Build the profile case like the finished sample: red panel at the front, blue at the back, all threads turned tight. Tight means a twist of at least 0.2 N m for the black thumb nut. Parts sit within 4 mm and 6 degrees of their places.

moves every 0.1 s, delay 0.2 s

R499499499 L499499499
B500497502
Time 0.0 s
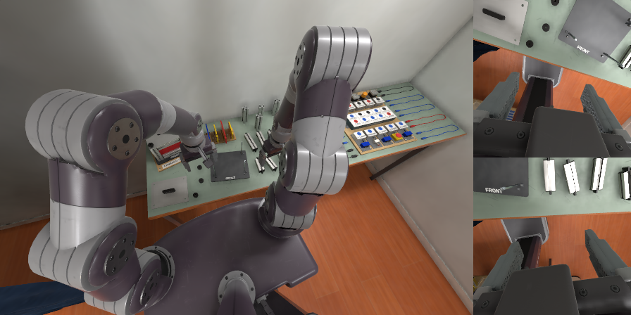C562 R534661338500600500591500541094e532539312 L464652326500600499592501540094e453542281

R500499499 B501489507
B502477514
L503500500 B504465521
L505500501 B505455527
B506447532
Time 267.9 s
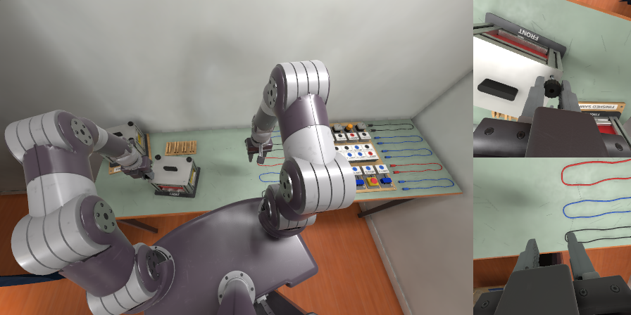C562 R518671345500600500599500516044e524552312 L402681324500600500401500485024e417564292

L500505499
L500505499
L501505499
L501505499
L500505499
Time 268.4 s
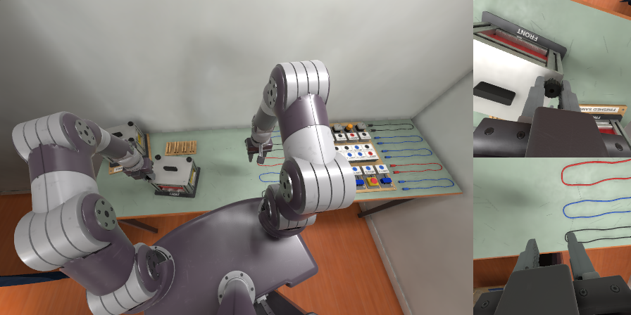C562 R518671345500600500599500516044e524552312 L402684325500600500401500485024e417566293

L500505499
L500504499
L500499499
hold
hold
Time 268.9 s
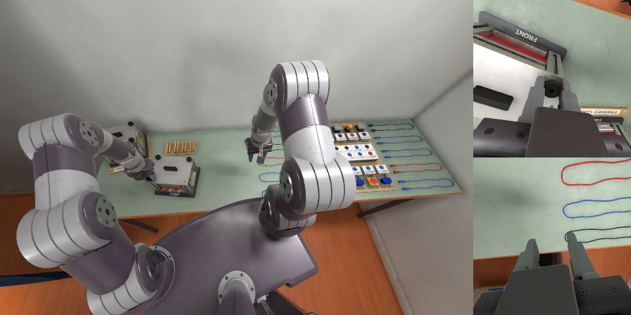C562 R518671345500600500599500516044e524552312 L402686325500600500401500485024e416567294

hold
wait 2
L501499499500525500500
L501499499500550501500
L501499499500560501500
L501499499500560501500
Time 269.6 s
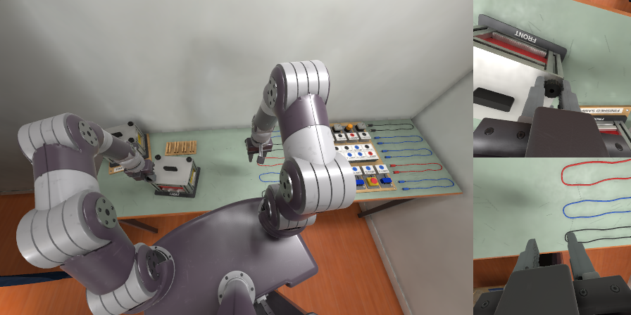C562 R518671345500600500599500516044e524552312 L402686324500600500400500498024e417567294

L501499499500561501500
L501499499500561501500
L501499499500561501500
L501499499500560501500
L501499499500560501500
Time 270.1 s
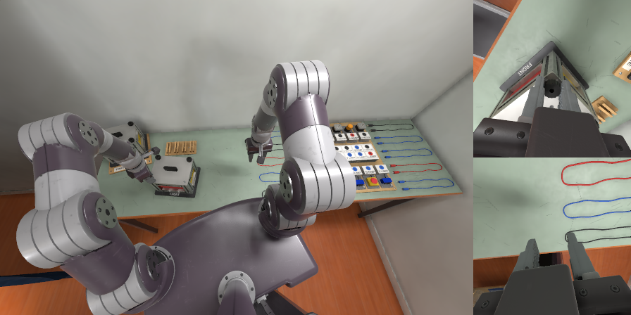C562 R518671345500600500599500516044e524552312 L403686324500600500463500593024e417567294

L501499498500561501500
L501499498500561500500
L500500498500560500500
L500500499500561501500
L500500499500561501500
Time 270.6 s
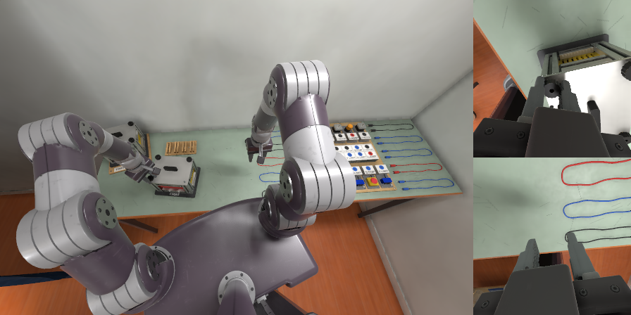C562 R518671345500600500599500516044e524552312 L403687324500600500566500575024e417567294

L500500499500560501500
L500500499499561501500
L500500499499560501500
L500500499500561501500
L500500499500561501500
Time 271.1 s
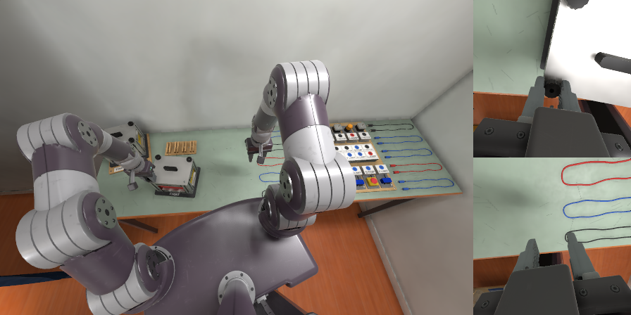C562 R518671345500600500599500516044e524552312 L402687324501600500597499474024e416567294

L500500499500561501500
L500500499500561501500
L500500500501561501500
L500500500501560501500
L501500500501561501500
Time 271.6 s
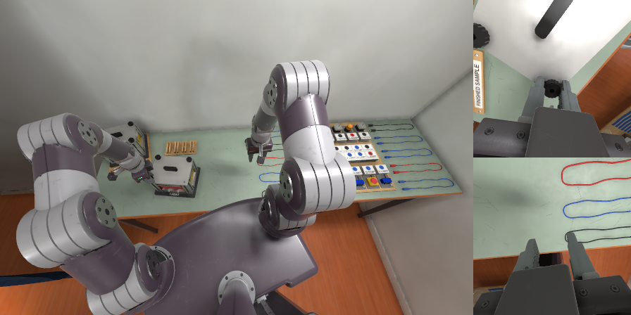C562 R518671345500600500599500516044e524552312 L402687324501600499520499402024e416567294

L501500500501560501500
L501500500501553501510
L501499499500512500500
L501498499500467500500
L500498499501443500500
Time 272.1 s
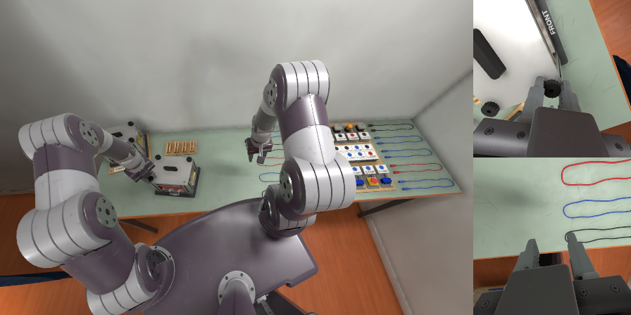C562 R518671345500600500599500516044e524552312 L402687324500600500429500430034e417568294

L500499499501439500500
L500499499501438499500
L500499499500438499500
L500499499500438499500
L501499499500438500500
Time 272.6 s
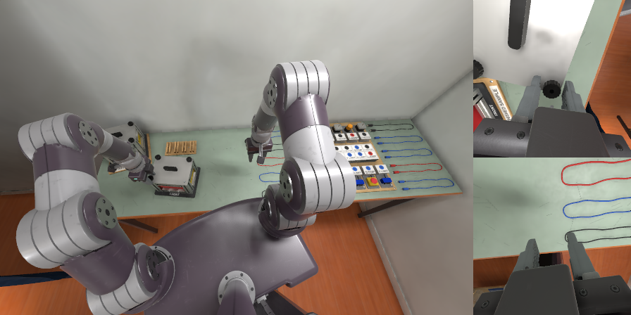C562 R518671345500600500599500516044e524552312 L402686324500600500522500403034e417567294

L501499499500438500500
L500499499500439499500
L500499499501439499500
L500499499501438500500
L500499499500439500500
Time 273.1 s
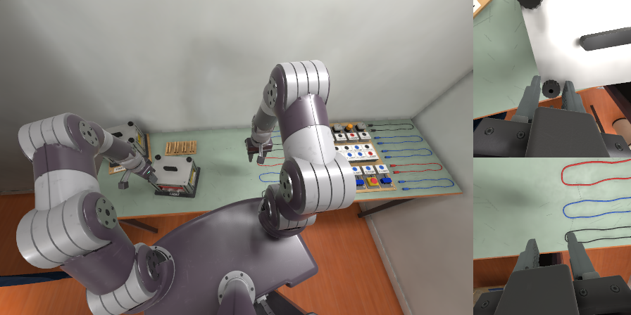C562 R518671345500600500599500516044e524552312 L402686324500600500598500478034e416567294

L500500499500439499500
L501500499500439499500
L501499499501439499500
L500499499501439500500
L500499499500438500500
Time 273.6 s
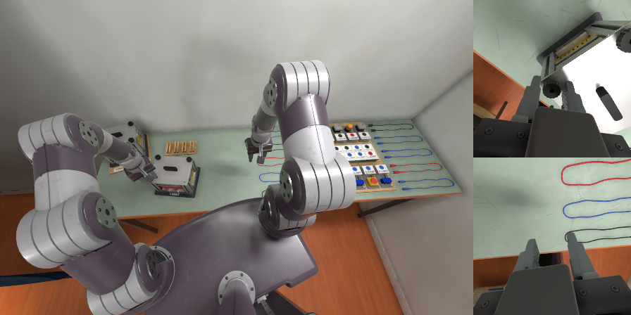C562 R518671345500600500599500516044e524552312 L402687324500600500563500578034e417567294

L500499499500438499500
L500499499501439499500
L500499499501439500500
L501499499500439500500
L501499499500438499500
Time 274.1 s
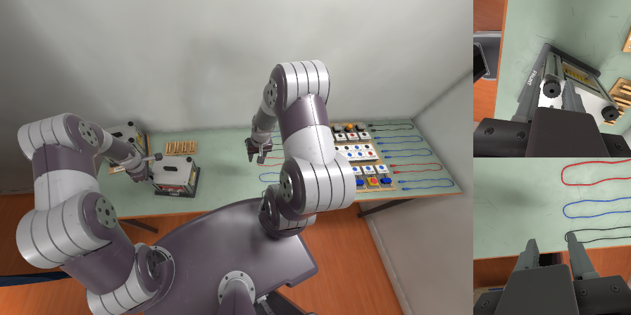C562 R518671345500600500599500516044e524552312 L402686324500600500457500590034e417567294

L500500499501439499500
L500500499501439500500
L500499499500447500481
L500499500500489500500
L500499499500533500500
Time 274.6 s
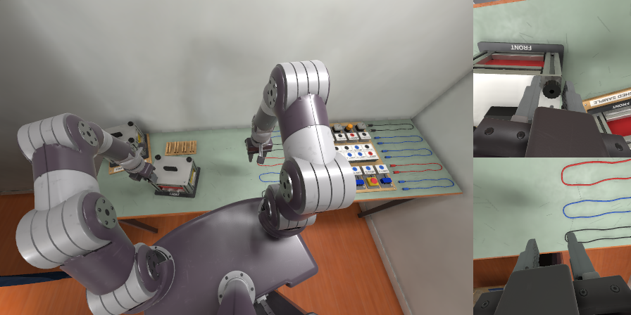C562 R518671345500600500599500516044e524552312 L402687324500600500400500502034e417567294

L501499499500556501500
L501499499500562501500
L501499499500562501500
L501499499500561500500
L501499499500561501500
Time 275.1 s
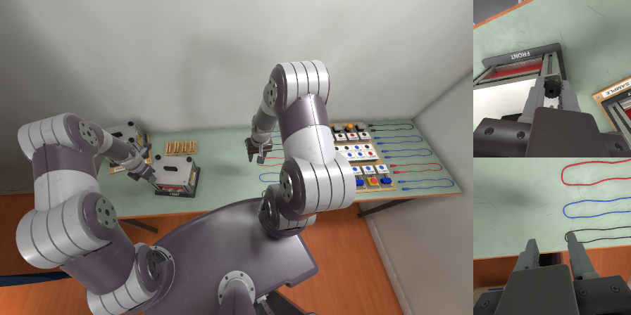C562 R518671345500600500599500516044e524552312 L402687324500600500417500555024e417567294

L500499499500561501500
L500499499500562501500
L500499499500562501500
L500499499500562501500
L500499499500561501500
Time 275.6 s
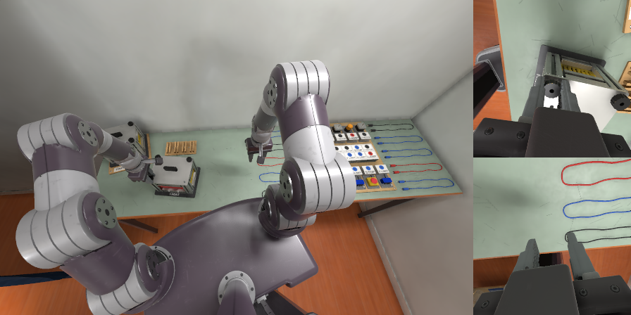C562 R518671345500600500599500516044e524552312 L402687324500600500513500599023e416567294

L500499499500562501500
L500499499500561501500
L500499499500562501500
L501499499500561501500
L501500499500562501500
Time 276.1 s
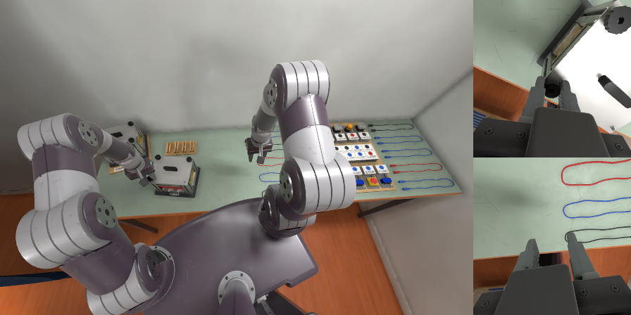C562 R518671345500600500599500516044e524552312 L402687324501600500595499531023e416567294

L501500499500562501500
L501500499500561502500
L501500499500561502500
L501500499500561501500
L501500499501561501500
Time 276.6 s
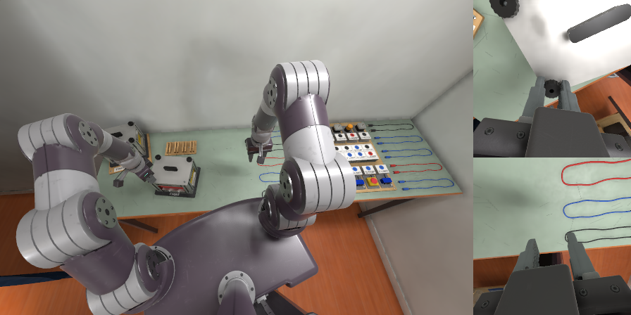C562 R518671345500600500599500516044e524552312 L402687324500600499561499421023e417567294

L501500499501561501500
L501500499500562501500
L501500499500562501500
L501500499500557500500
L501500499500536500500
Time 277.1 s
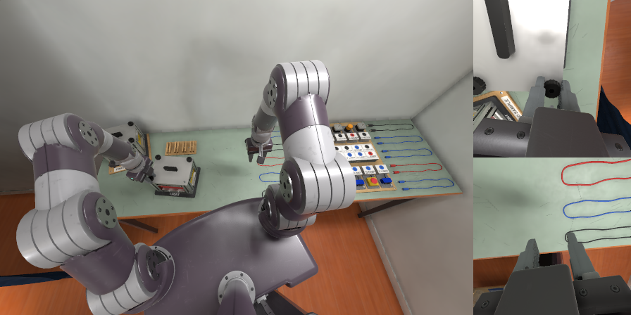C562 R518671345500600500599500516044e524552312 L402687324500600500455500411023e417567294

L501500499500514500500
hold
hold
L501499499500475500511
L501499499500450500500
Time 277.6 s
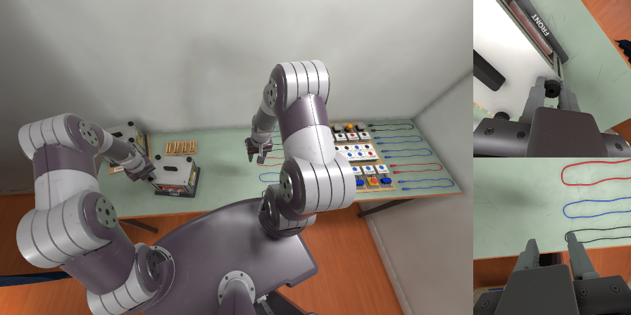C562 R518671345500600500599500516044e524552312 L402687324500600500421500438023e417567294

L500499499501439500500
L500499499501438499500
L500499499500438499500
L500499499500438499500
L500499499500439500500
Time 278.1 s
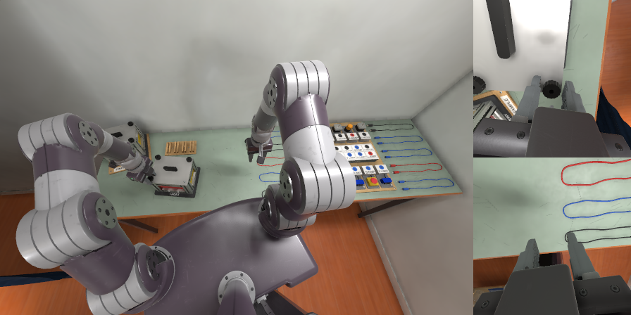C562 R518671345500600500599500516044e524552312 L402687324500600500501500400034e416567294

L500499499500439500500
L501499500500439499500
L500499499500438499500
L500500499500438500500
L500500499500439500500
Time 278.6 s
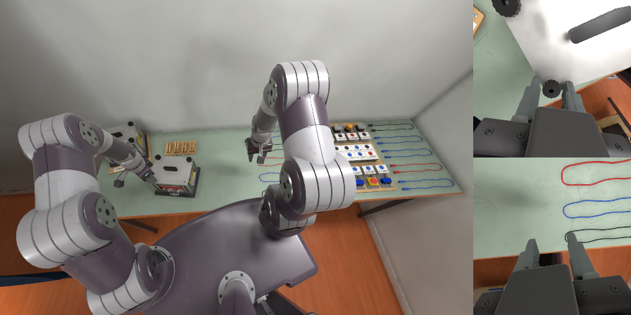C562 R518671345500600500599500516044e524552312 L402687324500600500585500447034e417567294

L501499499501439499500
L500499499501439499500
L500499499500438499500
L500499499500439500500
L500499499500438500500
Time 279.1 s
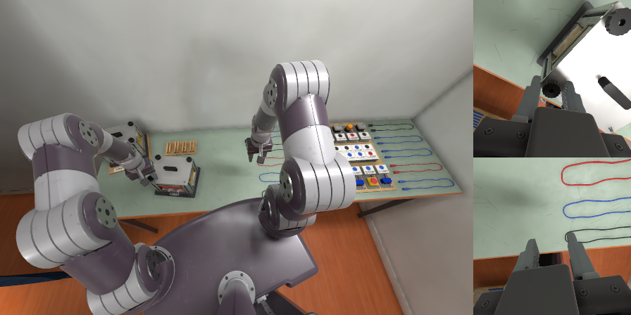C562 R518671345500600500599500516044e524552312 L402687324500600500578500562034e416567294

L501499499501438499500
L501499499501439499500
L500499499500438500500
L500500499500438500500
L500500499501439499500
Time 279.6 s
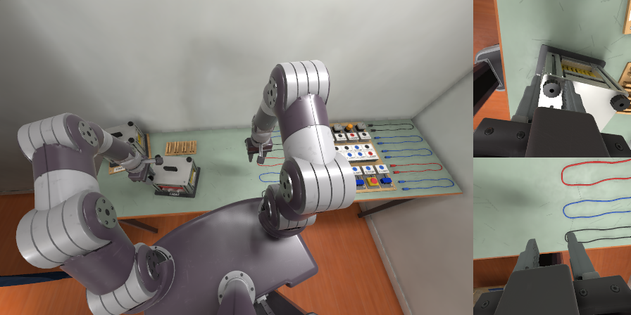C562 R518671345500600500599500516044e524552312 L402687324500600500478500597034e417567294

L500499499501439499500
L500499499500438500500
L501499499500439500500
L501499499500447500481
L500499499500488500500
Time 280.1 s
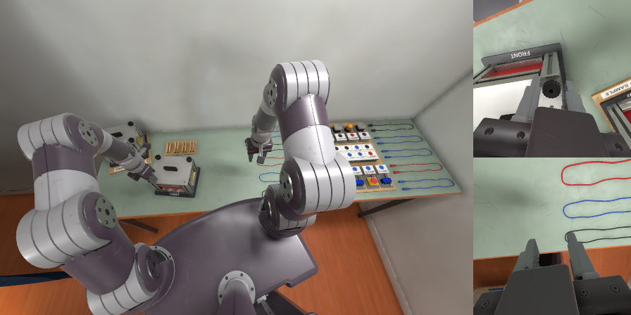C562 R518671345500600500599500516044e524552312 L402687324500600500403500522034e417567294

L500499499500533500500
L500500500500557500500
L501500500500561500500
L501500499500562501500
L501500499500561501500
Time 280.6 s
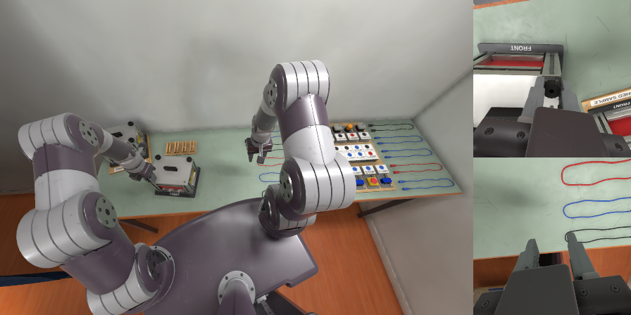C562 R518671345500600500599500516044e524552312 L402687324500600500406500534024e417567294

L501500499500561501500
L501500499500562501500
L501500499500561500500
L501500499500561500500
L501500499500561501500
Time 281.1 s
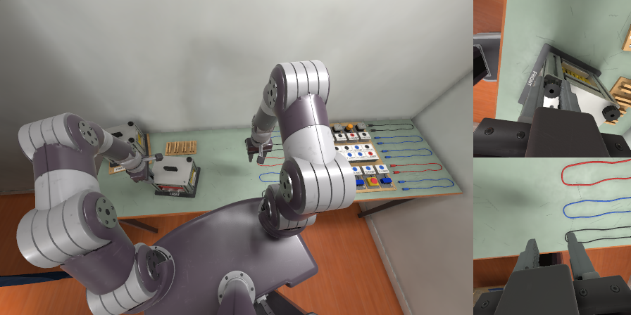C562 R518671345500600500599500516044e524552312 L402687324500600500502500600024e417567294

L501500499500561501500
L501500499500561501500
L501500499499561500500
L501500499499561501500
L501500499500562501500
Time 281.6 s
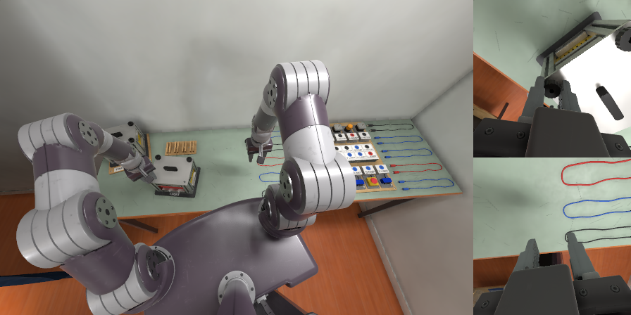C562 R518671345500600500599500516044e524552312 L402687324500600500585500552024e417567294

L501500499500561501500
L500500499500561501500
L500500499500561501500
L500500499500561501500
L500500499500562502500
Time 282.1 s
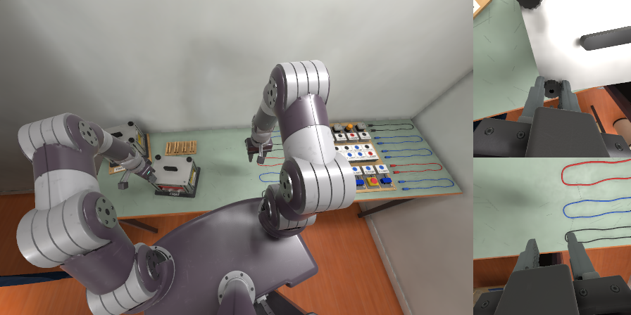C562 R518671345500600500599500516044e524552312 L402687324501600500584499446024e416567294

L500500499500562502500
L500500499501561501500
L500500499501562500500
L500500499500561500500
L500500499500553501510
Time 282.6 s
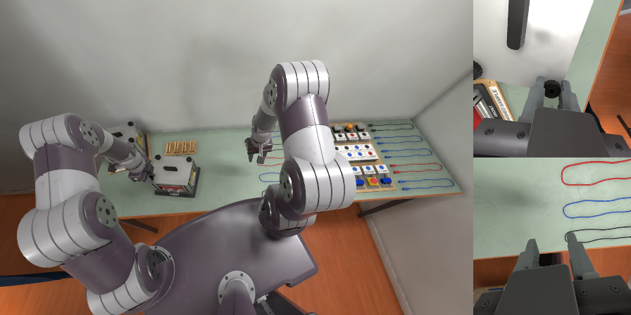C562 R518671345500600500599500516044e524552312 L402687324500600500477500403024e416568294

L500500499500512500500
L500500499500467500500
L500499500501443500500
L501499499501439500500
L501499499500438499500
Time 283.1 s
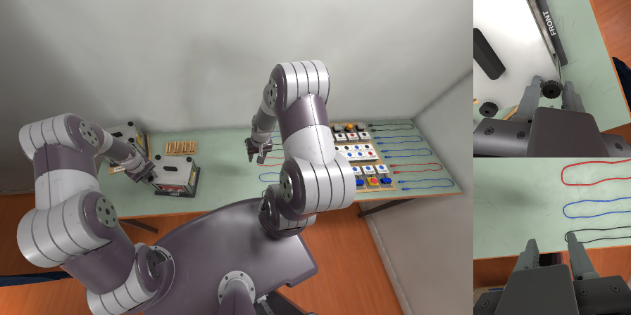C562 R518671345500600500599500516044e524552312 L402687324500600500448500415034e416568294

L500499499500438499500
L500499499500438500500
L500499499500439500500
L500499499500439499500
L500499499501439499500
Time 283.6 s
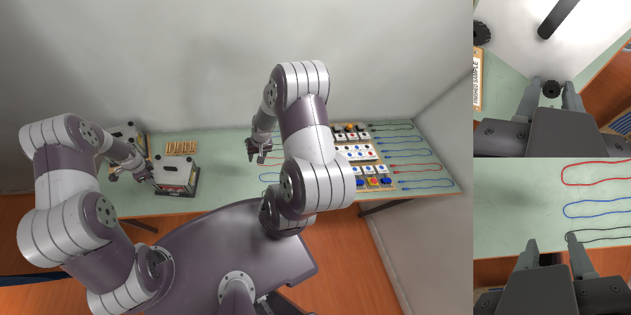C562 R518671345500600500599500516044e524552312 L402687324500600500563500423034e417568294

L500499499501439500500
L501499499500438500500
L501499499500439499500
L500500499500439499500
L500500499501439499500
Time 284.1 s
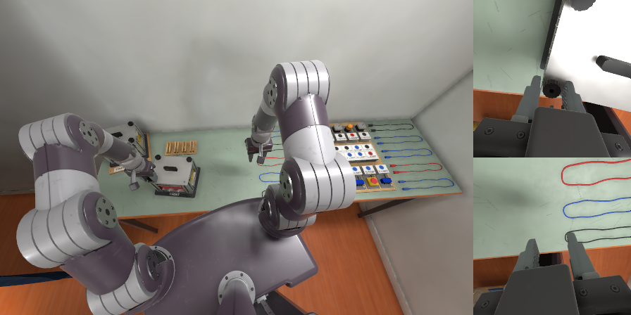C562 R518671345500600500599500516044e524552312 L402687324500600500597500523034e417568294

L500499499501438499500
L500499499500438499500
L500499499500439500500
L501499500500439500500
L501499500501439499500
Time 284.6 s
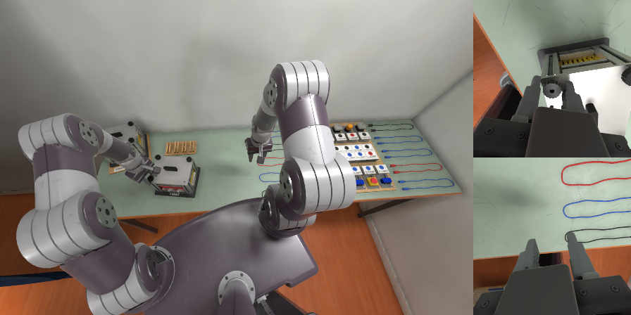C562 R518671345500600500599500516044e524552312 L402687324500600500521500598034e416568294

L500499499501439499500
L500499498500438500500
L500499499500439500500
L500500499500439499500
L500500499501438499500
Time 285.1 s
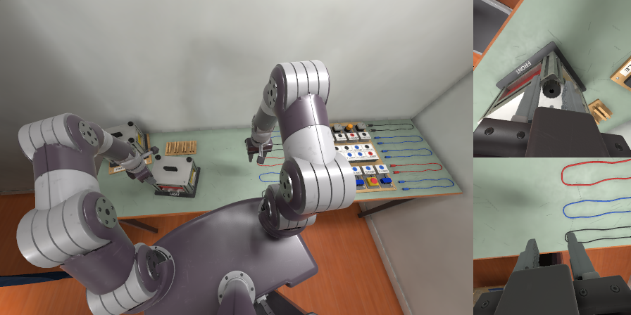C562 R518671345500600500599500516044e524552312 L402687324500600500422500562034e417568294

L500499499501443500500
L501499499500463500500
L501499499
hold
hold
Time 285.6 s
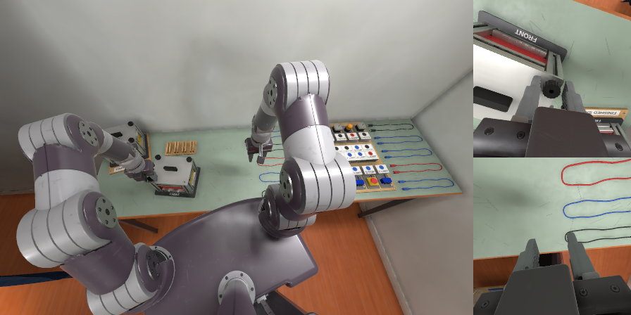C562 R518671345500600500599500516044e524552312 L402687324500600500402500479034e416568294

L500499499500525500481
L500499499500550501500
L500499499500560501500
L501499499500561501500
L501499499500561501500
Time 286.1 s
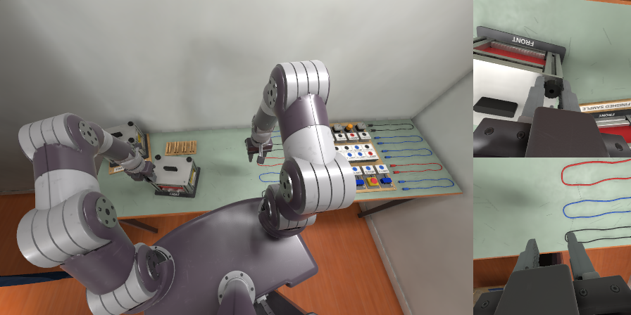C562 R518671345500600500599500516044e524552312 L402687324500600500401500513024e416568294

L500499499500562501500
L500499499500562501500
L500499499500561501500
L500499499500561501500
L500499499500561501500
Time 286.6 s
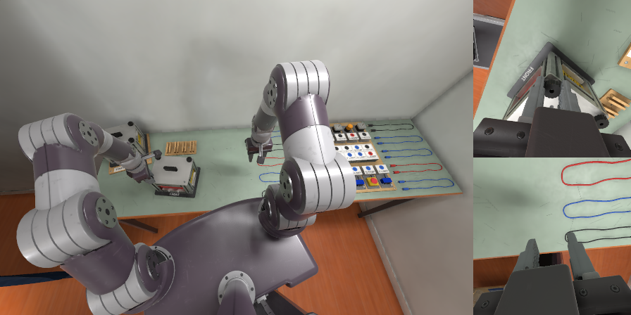C562 R518671345500600500599500516044e524552312 L402687324500600500480500598024e416568294

L501499499500562501500
L501499499500561501500
L500499499500562500500
L500499500499562500500
L500499500500561501500
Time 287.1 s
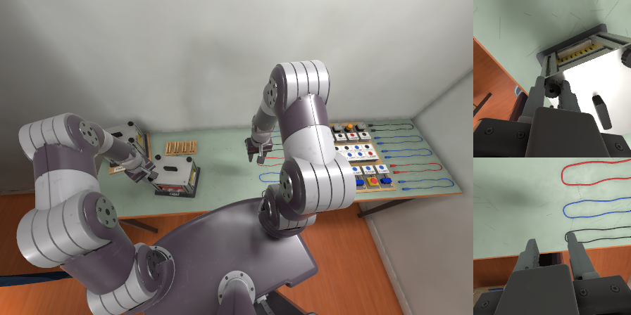C562 R518671345500600500599500516044e524552312 L402687324500600500572500570023e417567294

L500499500500562501500
L500499500500562501500
L500499500500561501500
L501499500500561502500
L501499500500561502500
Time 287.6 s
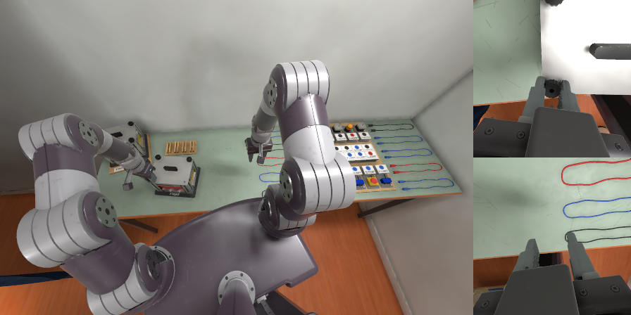C562 R518670345500600500599500516044e524552312 L402687324501600500594499465023e416568294

L501499500501562501500
L501499499501562501500
L501499499501562501500
L501499499500561501500
L501499499500561501500
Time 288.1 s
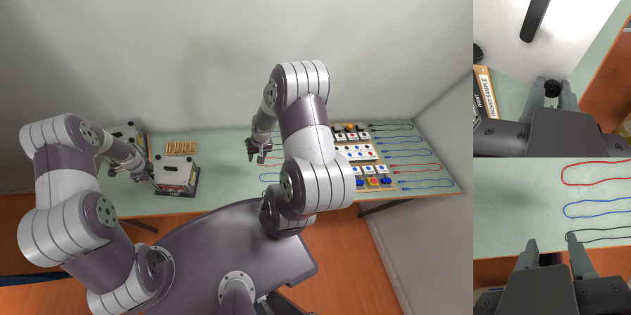C562 R518671345500600500599500516044e524552312 L402687324500600500498500400023e417568294

L501499499500554501511
L501499499500512500500
L501499499500467500500
L500499499501443500500
L500500499501438500500
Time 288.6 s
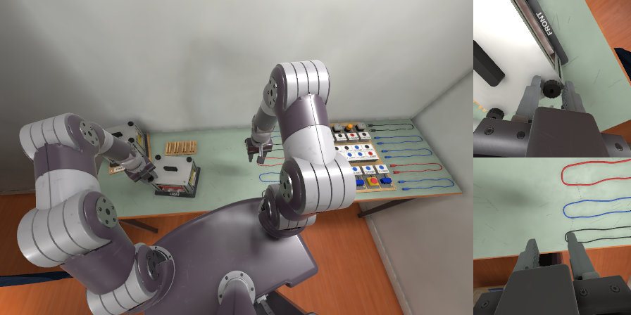C562 R518671345500600500599500516044e524552312 L402687324500600500433500426034e417568294

L500500499500438499500
L500499499500438499500
L500499499500438499500
L500499499500439500500
L500499499500439500500
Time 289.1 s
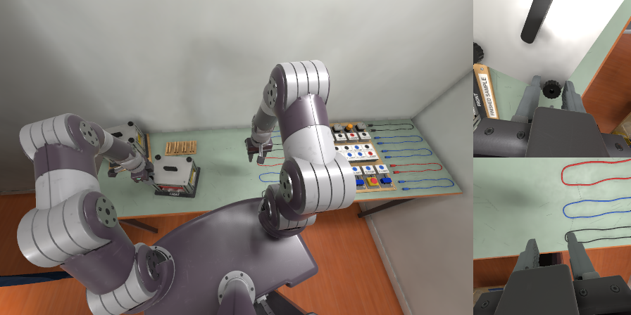C562 R518671345500600500599500516044e524552312 L402687324500600500544500410034e416568294

L501499499501439500500
L501499499501438499500
L500499499500439499500
L500499499500439499500
L500500499500439499500
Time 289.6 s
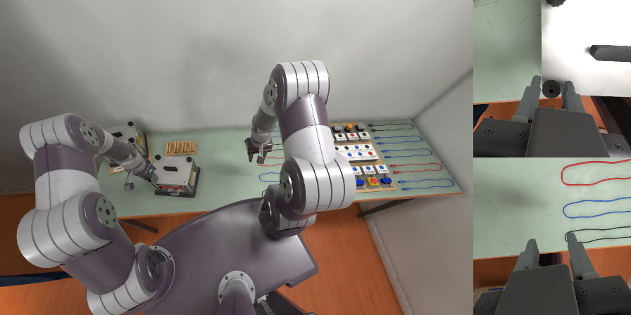C562 R518671345500600500599500516044e524552312 L402687324500600500600500501034e416568294

L500499499500438500500
L500499499500438500500
L501499499501439500500
L501499499501439499500
L500499499501439499500
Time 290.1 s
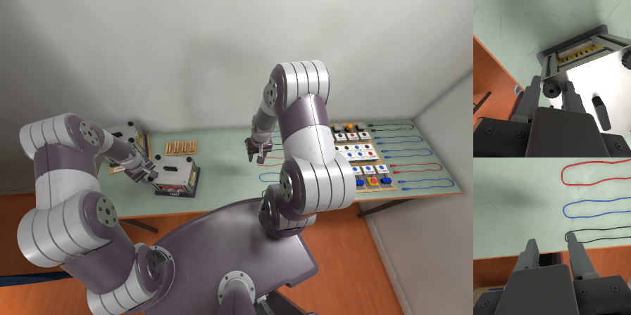C562 R518671345500600500599500516044e524552312 L402687324500600500543500590034e417568294

L500499499500439499500
L500500499500438500500
L500500500500439500500
L501499499501439500500
L501499499501438500500
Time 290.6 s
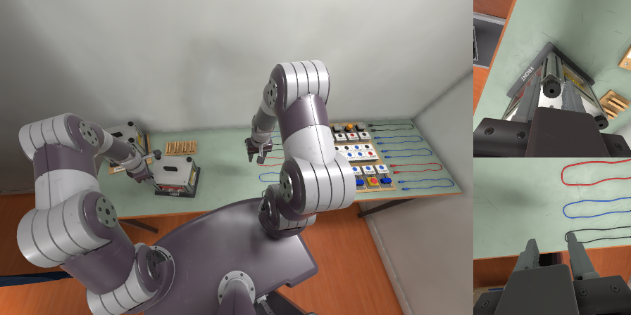C562 R518671345500600500599500516044e524552312 L402687324500600500438500579034e416568294

L500499499500439499500
L500499499500447499481
L500499499500486500500
L500499499500530501500
L500499499500553501500
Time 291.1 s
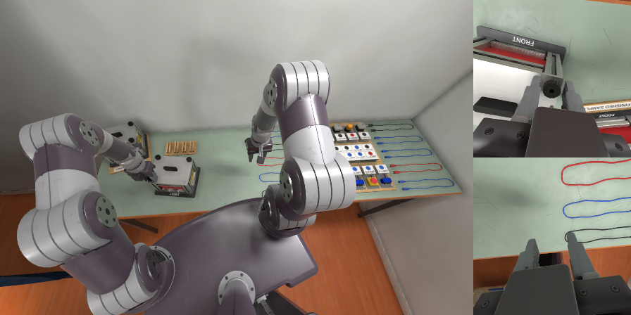C562 R518671345500600500599500516044e524552312 L402687324500600500400500490024e416568294

L500499499500558500500
L500499499500557501500
L500499499500557501500
L500499499500558501500
L500499499500558501500
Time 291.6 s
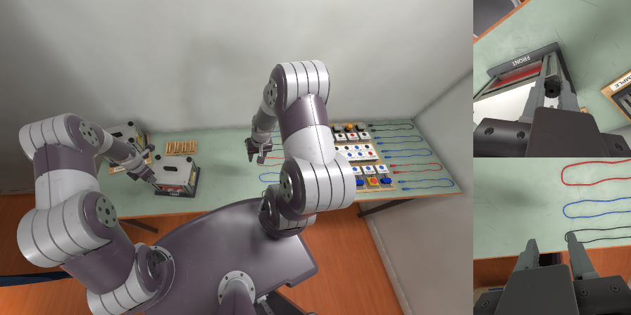C562 R518671345500600500599500516044e524552312 L402687324500600500433500575023e416568294

L500499499500557501500
L500499499500553501500
L500499499500534501500
L500499499501513500500
hold
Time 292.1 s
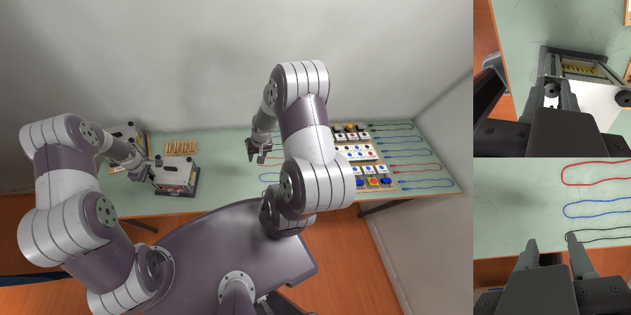C562 R518671345500600500599500516044e524552312 L402687324500600500526500597023e416568294

hold
L500499499500511500490
L500499499500522501500
L500499499500527501500
L500499499500527501500
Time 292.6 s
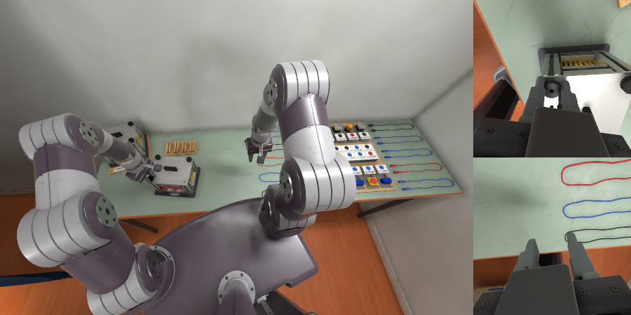C562 R518671345500600500599500516044e524552312 L402687324500600500541500591023e416568294

L500499499500527500500
L500499499500527500500
L500499499500527500500
L500498499500527501500
L500498499500527501500
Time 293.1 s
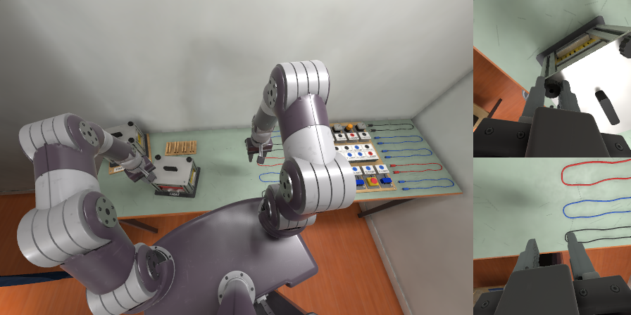C562 R518671345500600500599500516044e524552312 L402687324500600500580500561023e416568294

L500498499500527501500
L500498499500527501500
L500498499500527501500
L500498499500527501500
L500498499500528501500
